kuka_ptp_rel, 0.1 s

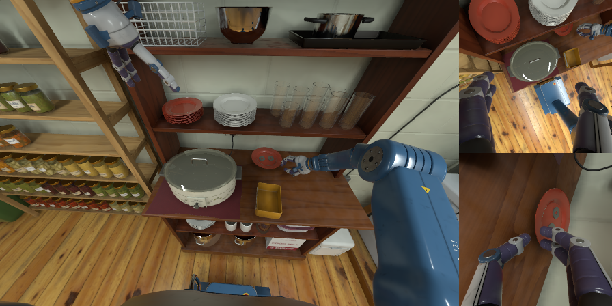R joints 108 19 67 66 -36 -110, 733 -267 68, 50 48 -72, 61 40 69, 14, tips 0 -17 145, 12 15 146, -12 15 146. L joints 172 6 72 6 -82 64, 550 225 566, 28 -19 -94, -41 -91 6, 126, tips 0 75 145, 12 -74 147, -12 -74 147. Torso joints 789. Camera 163 5 705, 72 4 -70, 6 -100 0

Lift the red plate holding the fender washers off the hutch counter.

R: PTP_REL {A1 -1.47, A2 -0.64, A3 -1.23, A4 2.86, A5 0.29, A6 -3.25}
R: GRIP(17.1)
L: PTP_REL {A1 0.00, A2 0.05, A3 0.01, A4 -0.03, A5 0.01, A6 -0.01}
